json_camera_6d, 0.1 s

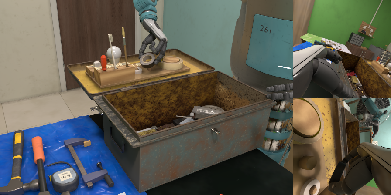R 9 -142 1070, -39 92 2, 80 34 -50, 35, tips 16 12 124, 15 79 125, 6 45 62. L 351 -23 755, -61 2 80, 78 -16 60, 96, tips 15 12 123, 21 -106 124, 4 -106 125. Base. Camera 1321, 2 -89 -45
{"right": {"position": [0.009, -0.142, 1.070], "rotation": [0.464, 0.179, 0.868, 0.798, 0.341, -0.497], "gripper": 0.035, "thumb": [0.016, 0.012, 0.124], "index": [0.015, 0.079, 0.125], "middle": [0.006, 0.045, 0.062]}, "left": {"position": [0.351, -0.023, 0.755], "rotation": [-0.139, -0.987, -0.075, 0.783, -0.156, 0.602], "gripper": 0.096, "thumb": [0.015, 0.012, 0.123], "index": [0.021, -0.106, 0.124], "middle": [0.004, -0.106, 0.125]}, "base": [0.000, 0.000, 0.000]}

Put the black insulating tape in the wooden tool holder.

{"right": {"position": [0.014, -0.155, 1.095], "rotation": [0.475, 0.264, 0.839, 0.779, 0.317, -0.541], "gripper": 0.020, "thumb": [0.014, 0.023, 0.123], "index": [0.016, 0.068, 0.124], "middle": [0.006, 0.045, 0.062]}, "left": {"position": [0.351, -0.023, 0.755], "rotation": [-0.140, -0.987, -0.075, 0.783, -0.157, 0.602], "gripper": 0.096, "thumb": [0.015, 0.012, 0.123], "index": [0.021, -0.106, 0.124], "middle": [0.004, -0.106, 0.125]}, "base": [0.000, 0.000, 0.000]}
